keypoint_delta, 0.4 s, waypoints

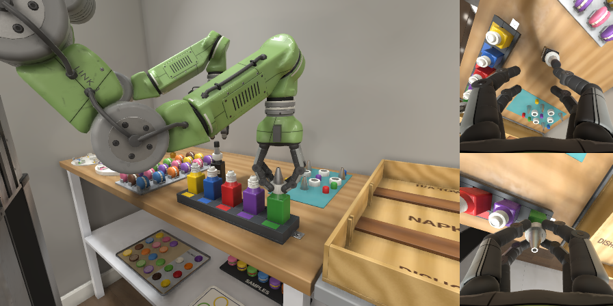R 99 198 483, 0 100 0, 95 0 -30, 16, tips 20 -15 145, 18 16 145, -18 14 146, -18 -16 145. L -38 125 749, -1 100 0, 8 0 100, 52, tips 19 34 146, 18 -34 146, -18 -34 146, -18 34 146. Base. Camera 1170, -1 25 97, 100 4 0

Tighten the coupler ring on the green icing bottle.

R500492500486500471514500530t498492501i500506501m500510501r500493501 L500500500501500504500500495t500501500i500500500m500500500r500501500 B500500500
